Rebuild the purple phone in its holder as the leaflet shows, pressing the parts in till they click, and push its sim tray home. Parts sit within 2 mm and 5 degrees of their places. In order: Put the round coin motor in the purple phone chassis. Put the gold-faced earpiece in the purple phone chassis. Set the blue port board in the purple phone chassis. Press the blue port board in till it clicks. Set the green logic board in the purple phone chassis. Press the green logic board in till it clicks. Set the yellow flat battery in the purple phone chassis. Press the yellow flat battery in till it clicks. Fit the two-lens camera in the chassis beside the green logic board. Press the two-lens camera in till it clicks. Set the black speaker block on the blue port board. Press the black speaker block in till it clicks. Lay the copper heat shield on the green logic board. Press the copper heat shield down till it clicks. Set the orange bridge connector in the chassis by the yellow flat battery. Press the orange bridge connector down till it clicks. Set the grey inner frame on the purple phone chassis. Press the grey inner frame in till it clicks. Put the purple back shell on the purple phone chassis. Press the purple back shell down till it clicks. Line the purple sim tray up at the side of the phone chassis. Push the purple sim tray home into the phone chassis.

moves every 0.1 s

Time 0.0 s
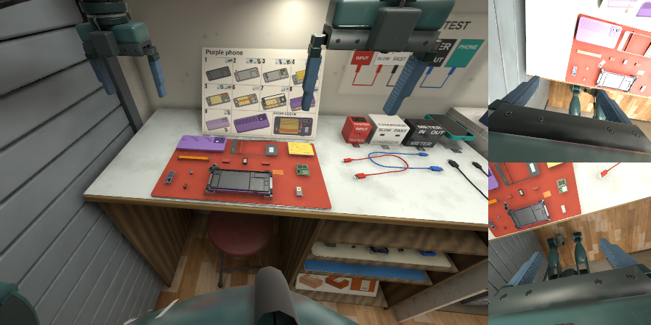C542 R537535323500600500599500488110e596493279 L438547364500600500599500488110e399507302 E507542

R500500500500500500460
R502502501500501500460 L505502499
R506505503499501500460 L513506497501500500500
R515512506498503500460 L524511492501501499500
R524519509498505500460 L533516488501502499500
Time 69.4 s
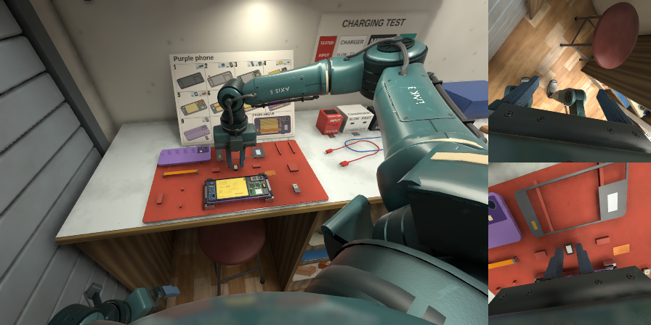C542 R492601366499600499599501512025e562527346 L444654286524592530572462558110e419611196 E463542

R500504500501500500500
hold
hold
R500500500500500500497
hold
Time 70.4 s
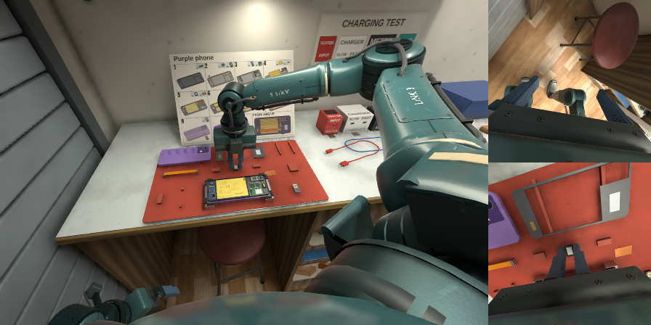C542 R492603366499600500599501512016e562528346 L444654286524592530572462558110e419611196 E463542

R500500500500500500497
hold
hold
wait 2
R500493500
R499485499
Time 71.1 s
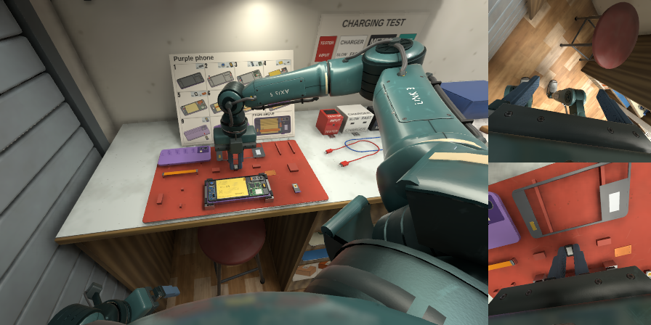C542 R492602366499600500599501512015e562527346 L444654286524592530572462558110e419611196 E463542

R494477491
R488474481e496485498
R480482468
R475493458499499500500
R474500456
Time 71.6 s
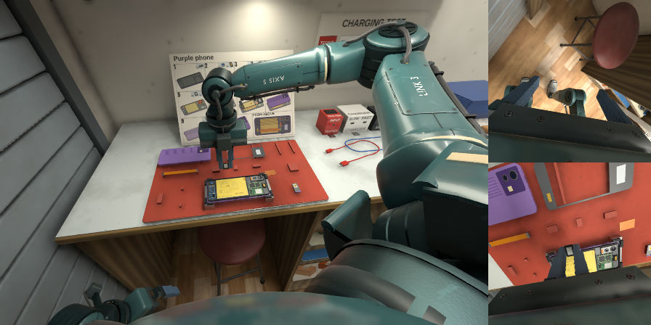C542 R484592353499600500599501513015e558522346 L444654286524592530572462558110e419611196 E463542

R477502460500499500500
R484505473500499500500
R492508486
R498507495
hold
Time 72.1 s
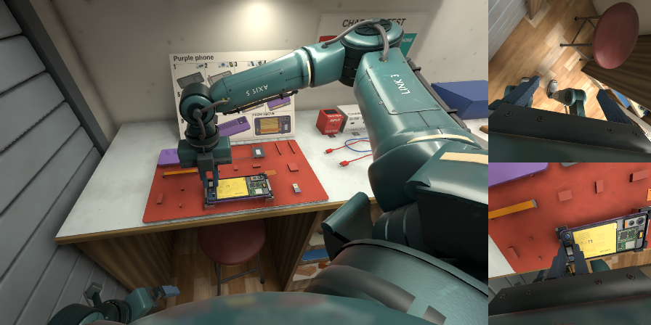C542 R477595340500600499599500514015e550521347 L444654286524592530572462558110e419611196 E463542

hold
hold
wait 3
R500503500e500498500
R500506500e499499500
R500507500
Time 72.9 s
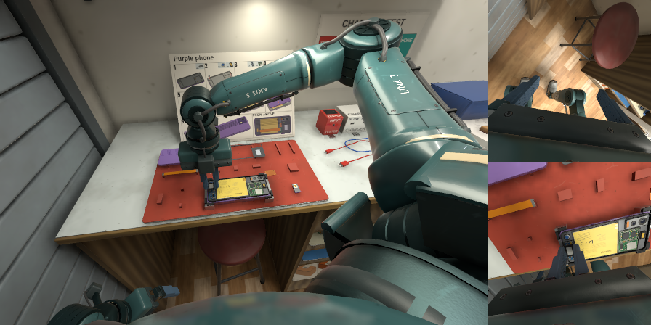C542 R477596340499600499599501514015e549521347 L444654286524592530572462558110e419611196 E463542

R501506500
hold
R500501499500500500508
hold
hold
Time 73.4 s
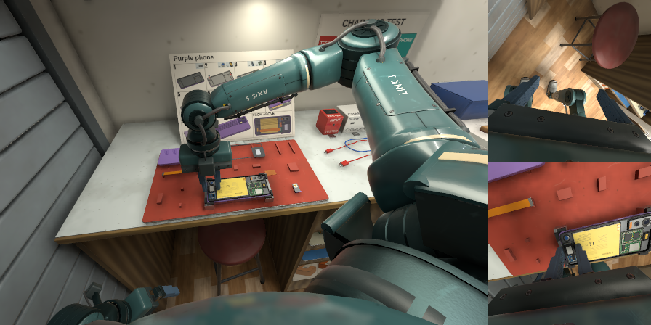C542 R477598340500600499599501514023e549522347 L444653286524592530572462558110e419611196 E463542

hold
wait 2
R501498501
R502497501500500500477
R502497500
hold
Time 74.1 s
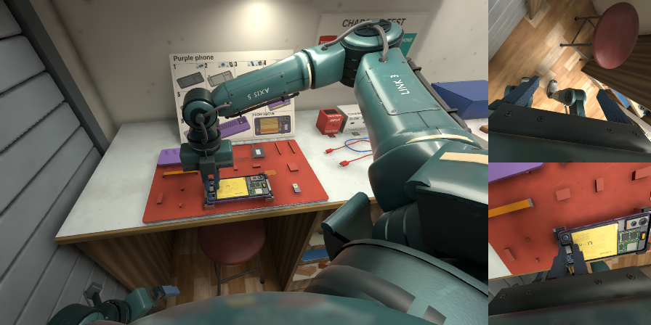C542 R478597340499600499599501514009e550521347 L444653286524592530572462558110e419611196 E463542

hold
hold
hold
hold
R499504500
R500507500
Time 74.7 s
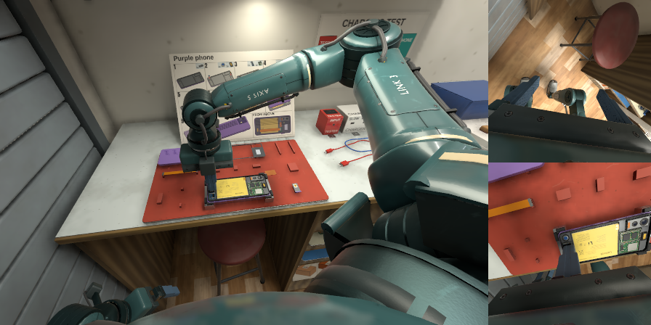C542 R478597340499600499599501514000e550522347 L444653286524592530572462558110e419611196 E463542

R500509500
R500510500
hold
R500509500
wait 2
R500502500
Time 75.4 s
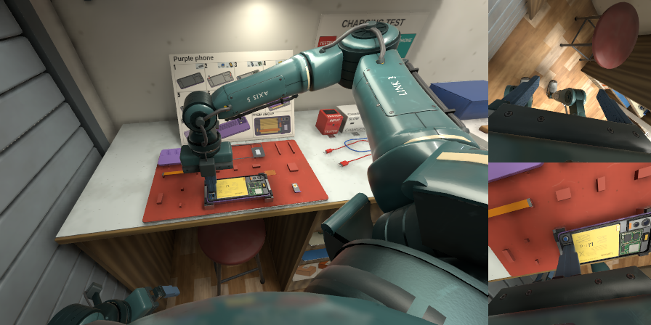C542 R478598341499600500599501514000e549522348 L444654286524592530572462558110e419611196 E463542

R500496500
R500490500
R502486501
R512487506500499501500
R523488513500499501540
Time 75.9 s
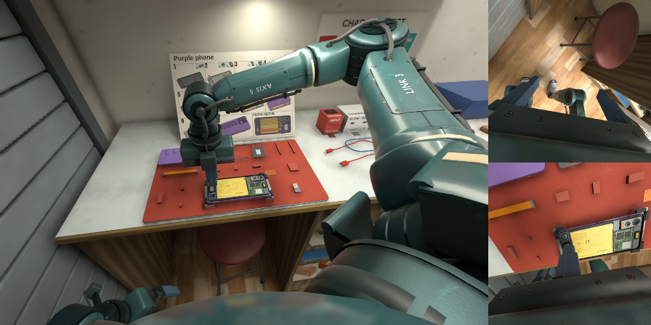C542 R480593341499600499599501515000e553521347 L444653286524592530572462558110e419611196 E463542

R534493518500499500540e536502493
R541498521500499500538e539505490
R544500523e542508487
R545500523
R544501522500499499500
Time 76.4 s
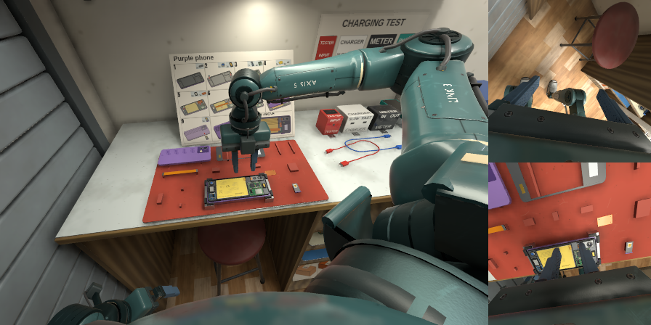C542 R498592351498600499599502516035e575525341 L444654286524592530572462558110e419611196 E463542

R542502522
R537508519500499499500
R529514515
R517515509
R506513504
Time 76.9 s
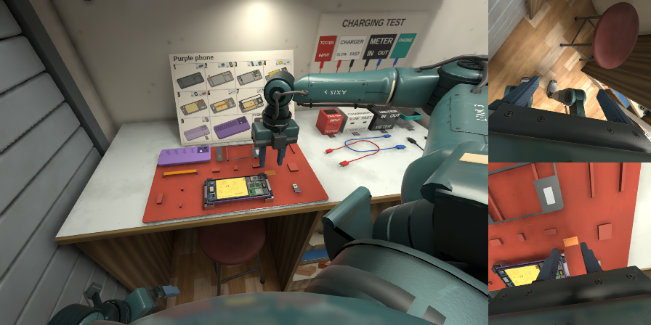C542 R518596361499600499598501517041e587532334 L444654286524592530572462558110e419611196 E463542

R501507501
hold
hold
hold
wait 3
R500502500
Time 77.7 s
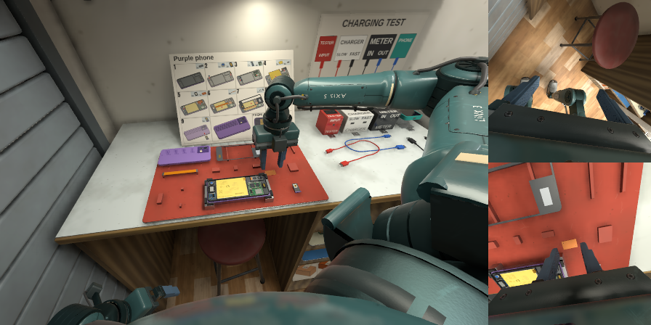C542 R518598361499600499598501517041e588532334 L444654286524592530572462558110e419611196 E463542

R500504500
R500505500
R500506500
R500506500
R500506500
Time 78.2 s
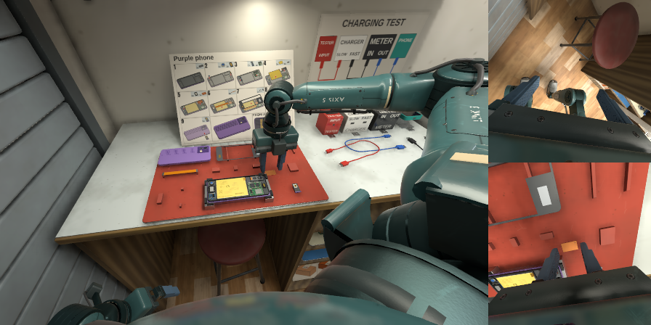C542 R518601361499600499598501517041e587533334 L444654286524592530572462558110e419611196 E463542

R500506500
R500506500
R500506500
R500505500
R500504500
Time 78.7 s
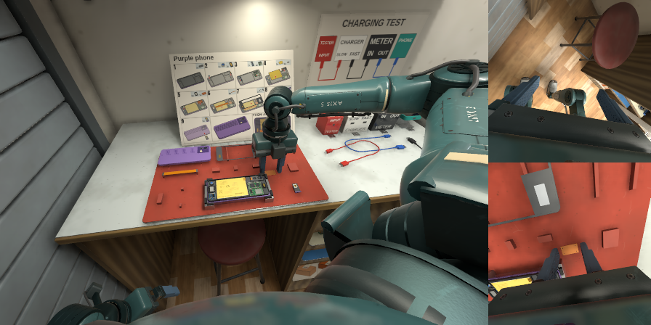C542 R518604361499600499599501517041e587533335 L444654286524592530572462558110e419611196 E463542

hold
R500502500
R500502500
R500500500
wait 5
R500500500500500500497
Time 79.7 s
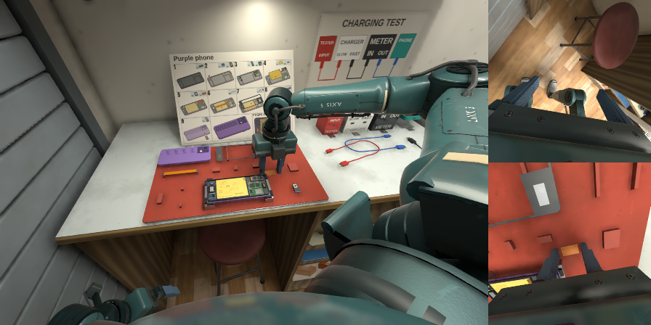C542 R518604361499600499599501517041e587533335 L444654286524592530572462558110e419611196 E463542

hold
R500500500500499500497
hold
R500500500500500500497
hold
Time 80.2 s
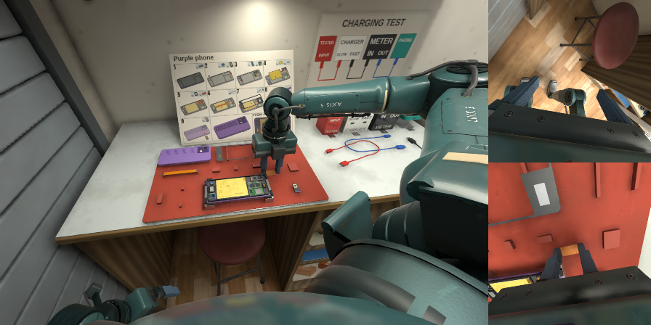C542 R518604361499600499598501518033e587533335 L444654286524592530572462558110e419611196 E463542

R500500500500500500497
hold
hold
R500501500
hold
R500502500
hold
hold
R500501500
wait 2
R500495500
R500489499
R498478497
R495471493
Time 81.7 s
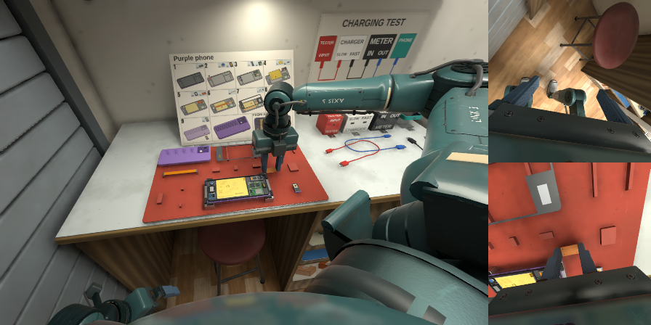C542 R518600361499600499598501518032e587533334 L444654286524592530572462558110e419611196 E463542

R485476481500501500500
R476487469500502500500
R474496465500502500500
R478501469500502500500e484491509
R486505480e489492506
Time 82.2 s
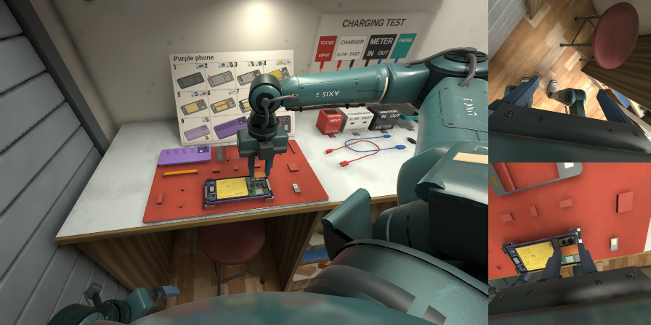C542 R509593348499600500599501515032e582529338 L444654286524592530572462558110e419611196 E463542

R493508490e492498504
R497506497499501501500
R499503499
hold
hold
hold
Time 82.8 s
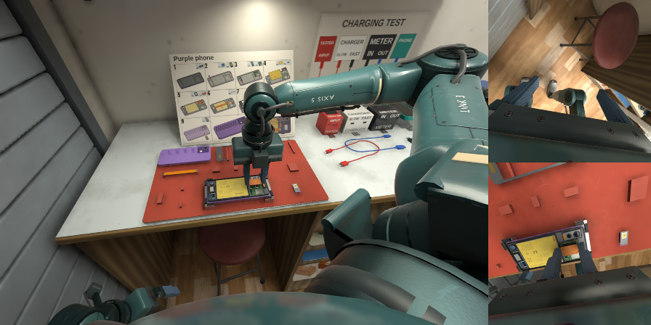C542 R505596344498600499599502514032e580529339 L444654286524592530572462558110e419611196 E463542

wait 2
R500502501501499499500
R500505501
R500507501
R500506500
R500503500
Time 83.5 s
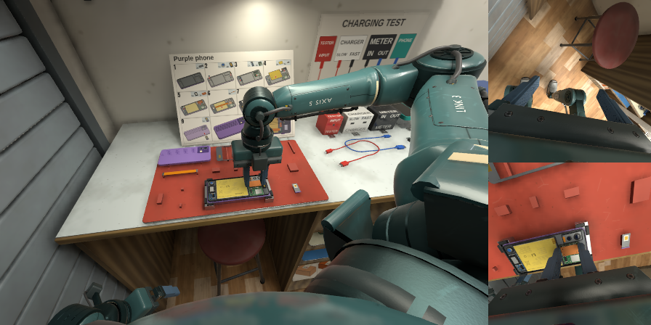C542 R505598344499600500599501515032e579529339 L444654286524592530572462558110e419611196 E463542

R500501500500500500507
hold
hold
hold
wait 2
R500497499
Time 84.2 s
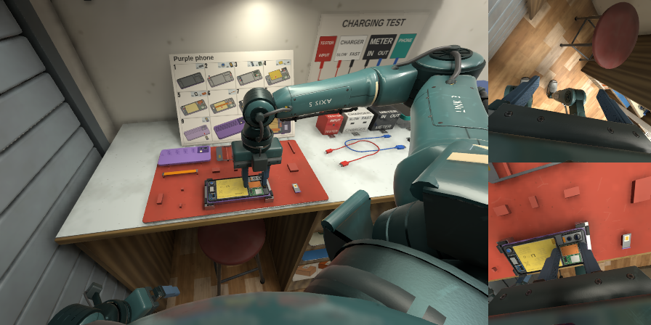C542 R505598344499600500599501515039e579529339 L444654286524592530572462558110e419611196 E463542

R500495499499500500461
hold
R500499500
hold
hold
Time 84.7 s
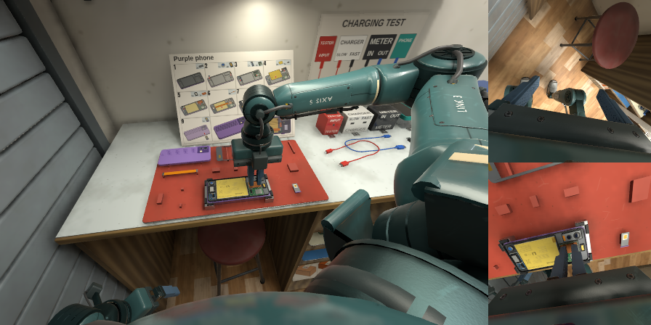C542 R505597344499600499599501515005e579529339 L444654286524592530572462558110e419611196 E463542

hold
hold
R500504500
R500508500
R500509500
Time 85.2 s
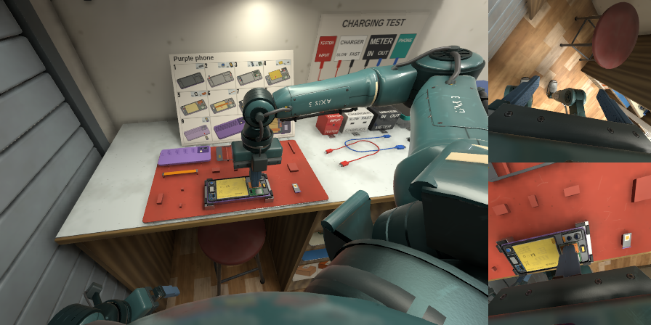C542 R505598344499600499599501515000e579529339 L444654286524592530572462558110e419611196 E463542

R500509500
R500510500
R500509500
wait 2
R500502500
R500495500
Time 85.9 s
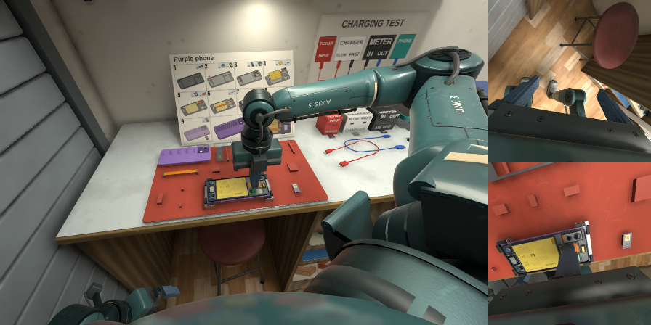C542 R505598344500600499599501515000e579529339 L444654286524592530572462558110e419611196 E463542

R500490500
R498486500501502500500
R488486503501510500500
R476488507500519500521e476487510
R468493510500527500500e467484512
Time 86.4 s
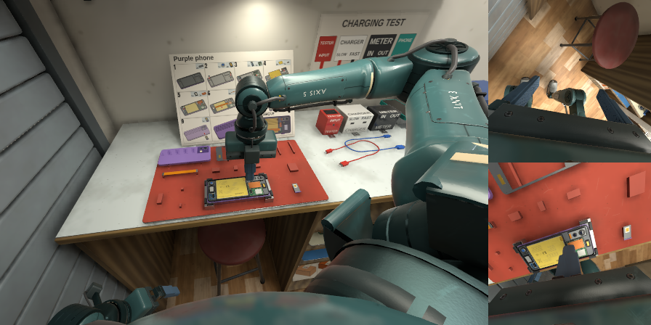C542 R502593345500600500600500505000e574526341 L444654286524592530572462558110e419611196 E463542

R464497511500530500500
R463500511500531500500
R462500511500531500500
R462500511500531500500
R462500511500531500500
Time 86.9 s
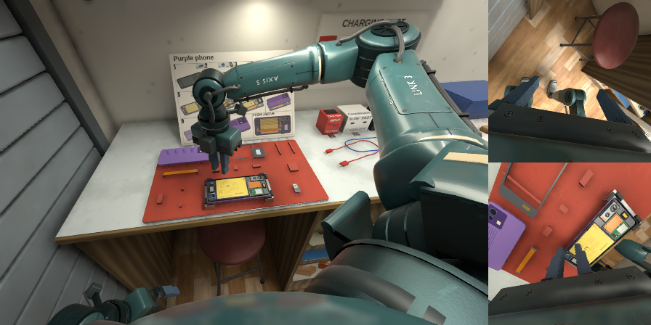C542 R483591351500600499587499451021e554521347 L444654286524592530572462558110e419611196 E463542

R463501511501532500500e462494502
R462500511501532500500
R462500511500531501500
R463501511500531501500
R466503510501530500500
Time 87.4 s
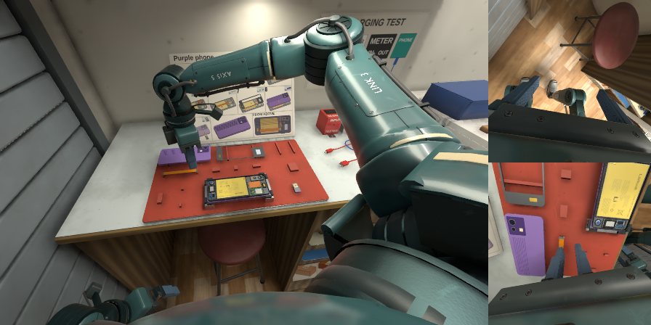C542 R462591357500600499545499411021e533520347 L444653286524592530572462558110e419611196 E463542

R469506509501526500500
R480510506500517501500
R491511503500507501500
R498507501
hold
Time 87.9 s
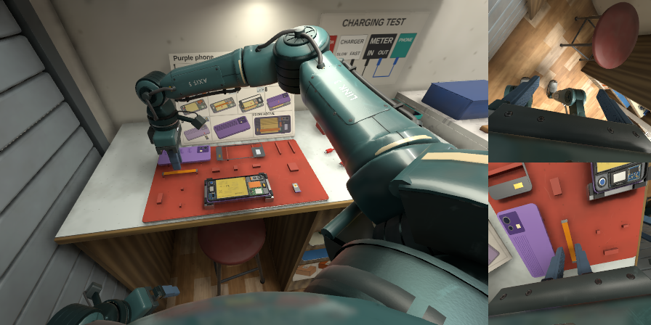C542 R451595360499600499514499401021e523523346 L444653286524592530572462558110e419611196 E463542

hold
R501501500500500500500
hold
R500500500
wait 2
R500503500
R500508500
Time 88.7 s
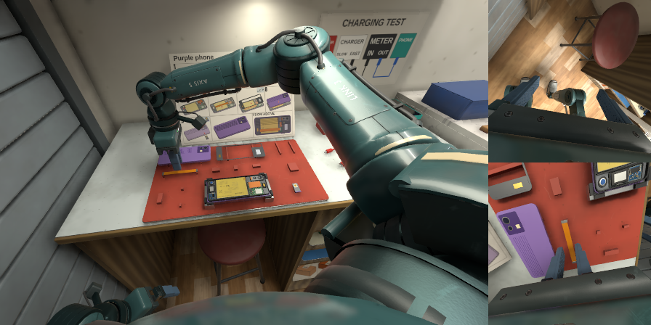C542 R451596360499600499514499401021e523524346 L444653286524592530572462558110e419611196 E463542

R500512500
R500513499501500500500
R500511499
R500509500
hold
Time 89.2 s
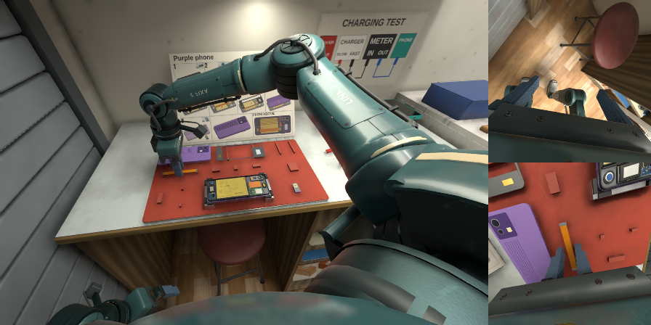C542 R451601360499600500514500401021e522526346 L444653286524592530572462558110e419611196 E463542

R500501500
hold
R500500500500500500497
hold
hold
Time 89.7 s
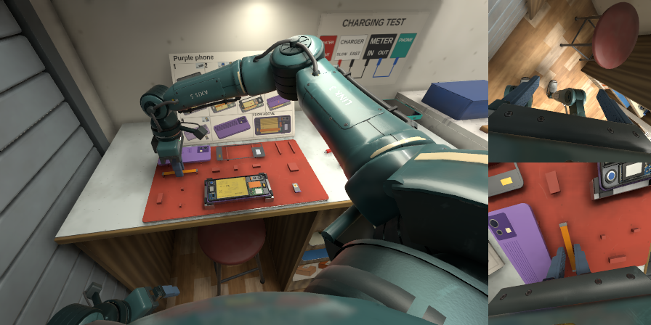C542 R451602360499600500514500401018e522527346 L444653286524592530572462558110e419611196 E463542

R500500500500500500497
hold
R500500500500500500497
hold
R500500500500500500497
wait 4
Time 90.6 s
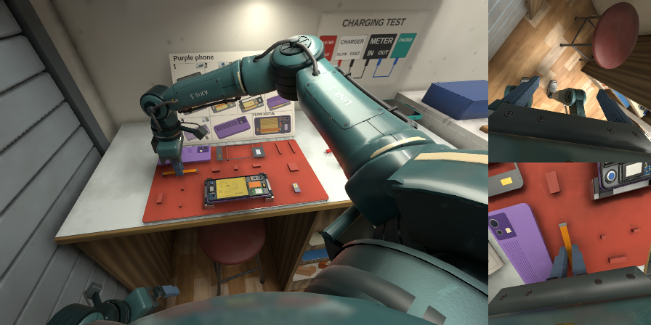C542 R451602360500600500514500401011e522527346 L444653286524592530572462558110e419611196 E463542

R500494500
R501487499
R506478496e508484499
R514474492
R526481485
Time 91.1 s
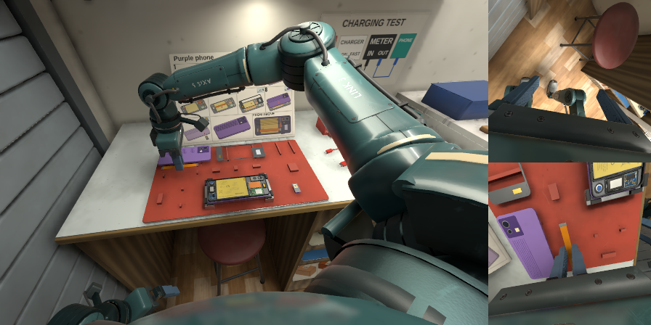C542 R454594358499600500514500401011e526521346 L444654286524592530572462558110e419611196 E463542

R538493479
R543498476
R544499475
R544500475
R543501475e541498495
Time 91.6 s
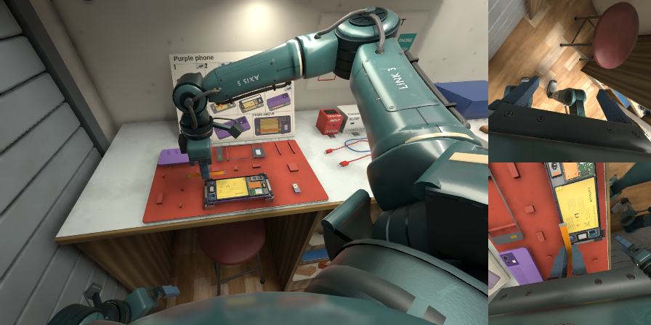C542 R476592346499600500514500401011e549518346 L444654286524592530572462558110e419611196 E463542

R540501477e538500494
R535501480e533503494
R523506487499500499500e521503496
R511509493
R503506498
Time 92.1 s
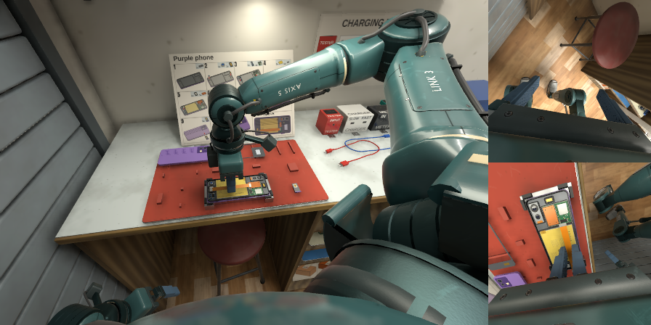C542 R491594337499600500514500401011e562518344 L444654286524592530572462558110e419611196 E463542

R501502499
hold
hold
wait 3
R500503500
R500507501500500501500
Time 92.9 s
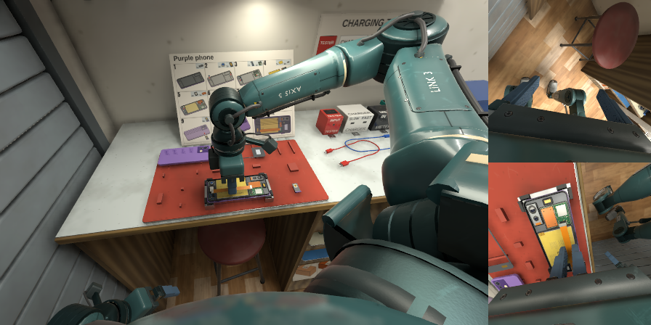C542 R491595337500600499514499401011e562519344 L444653286524592530572462558110e419611196 E463542

R500508501
R501506500
hold
R500501500500500500508
hold
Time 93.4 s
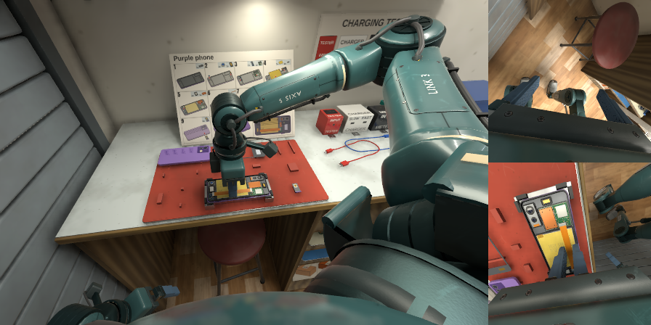C542 R491598337499600499514499401017e563520344 L444653286524592530572462558110e419611196 E463542

hold
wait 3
R500498499
R500496499500500499482
hold
hold
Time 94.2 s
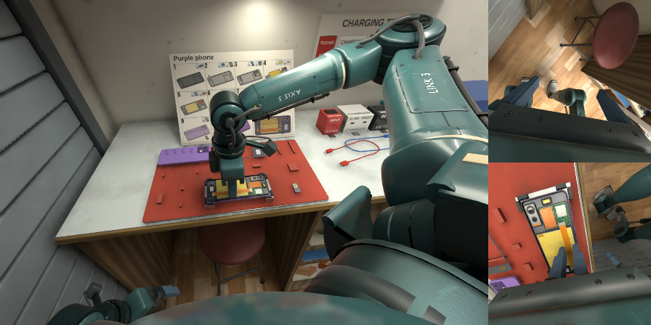C542 R491597337500600499514499401009e562520344 L444653286524592530572462558110e419611196 E463542

hold
hold
R500504500
R500508500
R500509500
